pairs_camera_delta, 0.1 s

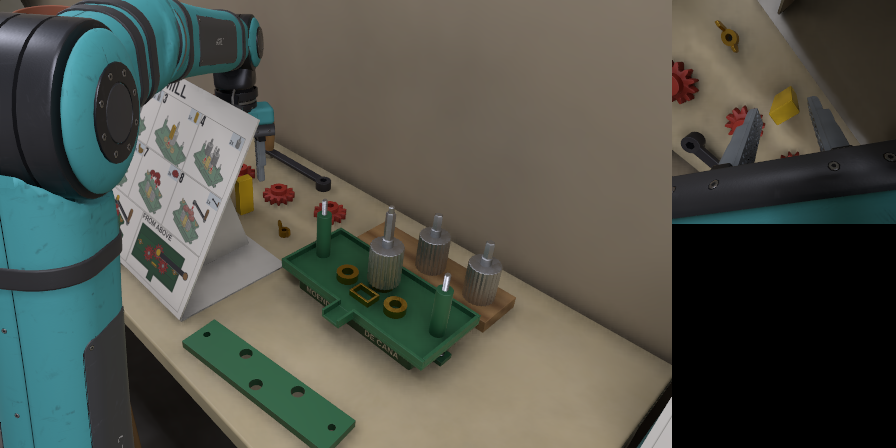R -161 -84 1012, 0 89 45, -95 15 -28, 50. Base. Camera 591, 4 -82 -57

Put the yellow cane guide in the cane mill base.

position x=-1 y=+5 z=+4 rotation rx=+0.1 ry=-0.1 rz=+0.0
